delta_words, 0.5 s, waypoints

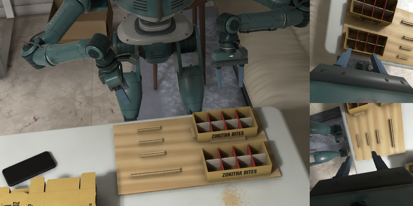R -139 1096 1248, 31 95 5, 12 1 -99, 60. L 206 1127 1314, 4 94 -33, -99 0 -12, 60. Base. Camera 1301, -3 67 74, 100 4 0

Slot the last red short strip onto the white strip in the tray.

done
